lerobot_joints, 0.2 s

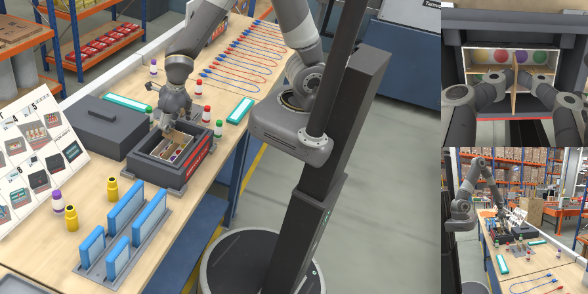R joints -44 23 -6 130 -18 27 120, 413 238 148, 14 -4 -99, 21 -97 7, 0, tips 0 -11 175, 30 94 176, 0 10 177, -30 94 176. Torso joints 904. Base. Camera -308 1117 965, 39 -69 -61, -81 -57 12
{"j1.pos": -44.4, "j2.pos": 22.6, "j3.pos": -6.4, "j4.pos": 130.0, "j5.pos": -18.4, "j6.pos": 26.9, "j7.pos": 119.7, "grip.pos": 0, "thumb_x.pos": 0.0, "thumb_y.pos": -10.6, "thumb_z.pos": 175.4, "index_x.pos": 30.3, "index_y.pos": 94.3, "index_z.pos": 176.4, "middle_x.pos": 0.0, "middle_y.pos": 10.4, "middle_z.pos": 177.3, "ring_x.pos": -30.3, "ring_y.pos": 94.5, "ring_z.pos": 176.3, "t1.pos": 904.2, "forward.pos": 0.0, "left.pos": 0.0, "turn_left.pos": 0.0}

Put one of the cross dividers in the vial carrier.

{"j1.pos": -44.5, "j2.pos": 23.6, "j3.pos": -6.5, "j4.pos": 129.7, "j5.pos": -18.3, "j6.pos": 26.6, "j7.pos": 119.9, "grip.pos": 0, "thumb_x.pos": 0.0, "thumb_y.pos": -2.5, "thumb_z.pos": 171.3, "index_x.pos": 30.3, "index_y.pos": 94.4, "index_z.pos": 176.3, "middle_x.pos": 0.0, "middle_y.pos": -2.1, "middle_z.pos": 171.2, "ring_x.pos": -30.3, "ring_y.pos": 94.4, "ring_z.pos": 176.2, "t1.pos": 904.2, "forward.pos": 0.0, "left.pos": 0.0, "turn_left.pos": 0.0}
